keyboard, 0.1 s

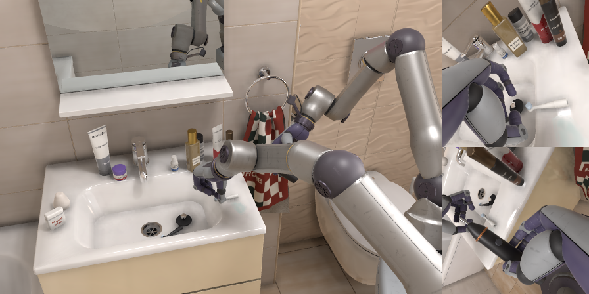R 161 815 1062, -24 26 -94, -59 73 35, 22, tips 17 31 137, 24 70 138, 5 70 138, -13 69 133. L -31 862 987, -1 100 1, 64 1 -77, 7, tips 17 -31 113, 25 -72 114, 5 -36 99, -11 -31 88. Camera 1735, 0 57 82, 100 1 0

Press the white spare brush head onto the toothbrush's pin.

R> x15 L> d8 r1 w1 e1
